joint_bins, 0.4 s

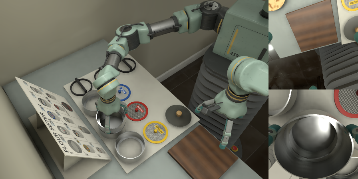R joints 78 42 -76 73 -142 120 76, 577 -336 956, -5 -5 -100, -6 100 -4, 119, tips 0 -68 148, 58 33 148, -59 33 147. L joints 105 21 -83 102 -116 122 -50, 449 53 1140, 0 0 -100, 0 -100 0, 142, tips 0 82 147, 71 -41 147, -71 -41 147. Torso joints 410. Base. Camera 942 74 1795, -50 -39 -77, -62 78 1

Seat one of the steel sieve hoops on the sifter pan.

134 135 133 138 132 131 129 186 128 128 128 128 129 128 128 128 128 128 128 128 128 128 128 128 255 128 128 128 128 128 128 128 128 128 128 128 128 128
